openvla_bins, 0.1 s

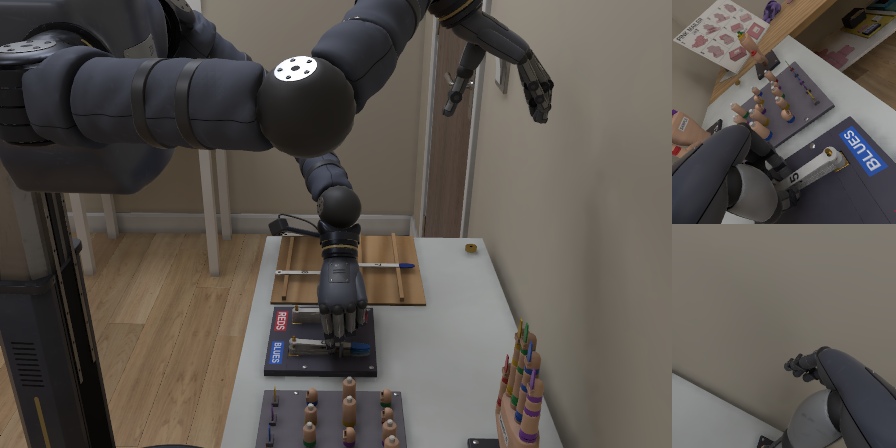R 212 -155 918, -1 89 45, 100 3 -5, 96, tips 15 -12 123, 21 106 124, 4 106 125, -13 107 122, -28 104 102. L -7 192 1105, 0 93 37, -1 -37 93, 2, tips 16 -34 124, 16 -59 125, 7 -44 72, -10 -40 64, -21 -40 57. Camera 699, 0 -89 -45

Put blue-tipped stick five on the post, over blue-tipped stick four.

128 128 128 128 128 128 255 128 128 128 128 128 128 128 128 128 128 128 128 128 128 128 129 128 128 128 129 127 1 128 128 129 128 128 128 128 128 128 128 128 128 128 128 128
